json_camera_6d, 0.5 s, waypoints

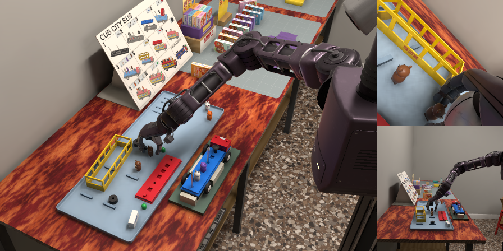R -119 77 1367, 0 75 66, -94 -22 25, 30, tips 13 18 105, 20 61 106, 5 60 105, -8 34 55, -18 33 50. Base. Camera 987, 0 -75 -66
{"arm": {"position": [-0.119, 0.077, 1.367], "rotation": [-0.333, 0.620, -0.710, -0.943, -0.221, 0.249], "gripper": 0.030, "thumb": [0.013, 0.018, 0.105], "index": [0.020, 0.061, 0.106], "middle": [0.005, 0.060, 0.105], "ring": [-0.008, 0.034, 0.055], "little": [-0.018, 0.033, 0.050]}, "base": [0.000, 0.000, 0.000]}

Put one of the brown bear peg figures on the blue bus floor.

{"arm": {"position": [-0.119, 0.080, 1.370], "rotation": [-0.334, 0.620, -0.710, -0.943, -0.224, 0.247], "gripper": 0.018, "thumb": [0.013, 0.024, 0.105], "index": [0.020, 0.055, 0.106], "middle": [0.005, 0.056, 0.105], "ring": [-0.009, 0.034, 0.055], "little": [-0.018, 0.033, 0.049]}, "base": [0.000, 0.000, -0.001]}
